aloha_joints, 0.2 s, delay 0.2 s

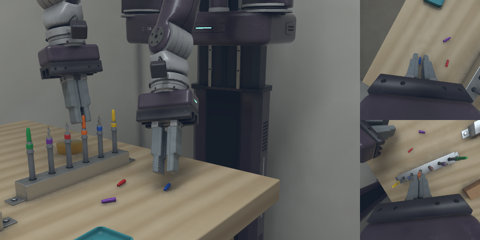R joints -21 51 23 68 23 31 108, 524 37 108, 7 24 -97, 96 -28 0, 6. L joints -7 24 84 49 82 -18 116, 500 204 40, 45 26 -86, 27 -95 -14, 14. Torso joints 802. Camera 982 553 251, -81 -54 -22, -55 83 -1
[-0.124, 0.417, 1.470, 0.855, 1.425, -0.317, 2.018, 0.14, -0.366, 0.883, 0.405, 1.195, 0.403, 0.536, 1.890, 0.06, 0.802]

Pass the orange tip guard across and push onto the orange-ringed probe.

[-0.127, 0.477, 1.497, 0.779, 1.396, -0.320, 2.052, 0.14, -0.370, 0.888, 0.406, 1.194, 0.394, 0.523, 1.898, 0.22, 0.802]
